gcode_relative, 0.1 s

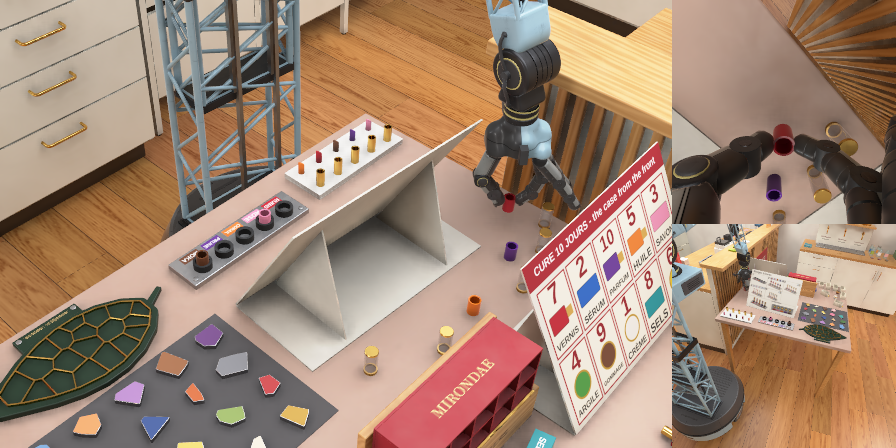R 760 -38 916, 5 3 -100, 69 73 5, 16, tips 0 -21 176, 30 107 171, 0 18 177, -30 110 168. Base. Camera 1418 -1150 1982, -52 52 -68, 69 72 2

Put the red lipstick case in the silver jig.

G91 G1 X-25.8 Y0.4 Z6.6 A-0.2 B-0.1 C0.9 S1.5
M100 (ring) 0.0 -2.5 1.0
